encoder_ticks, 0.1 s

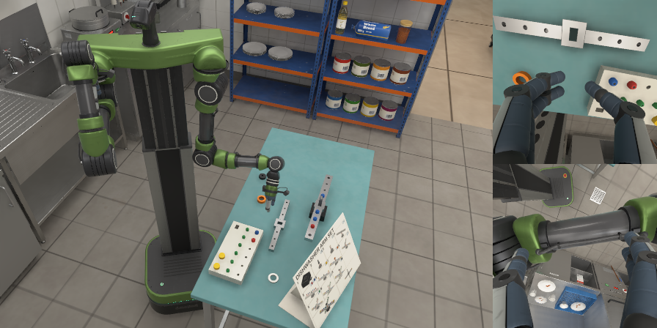R joints -4 81 128 -3 111 2, 253 -203 1658, 0 0 -100, 100 0 0, 126, tips 0 -75 146, 12 74 147, -12 74 147. L joints 68 -13 110 39 -98 92, 253 469 995, -2 1 -100, 90 -43 -3, 27, tips 0 23 146, 12 -22 147, -12 -22 147. Torso joints 844. Base. Camera 1488 93 2451, -72 15 -68, 17 98 3
1998,2970,3508,2015,3307,2075,126,0,-75,146,12,74,147,-12,74,147,2821,1905,3303,2492,928,3097,27,0,23,146,12,-22,147,-12,-22,147,844,0,0,2048

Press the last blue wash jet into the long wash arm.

1998,2970,3508,2014,3307,2075,126,0,-75,146,12,74,147,-12,74,147,2673,1877,3284,2499,985,3089,27,0,23,146,12,-22,146,-12,-22,146,844,0,0,2048
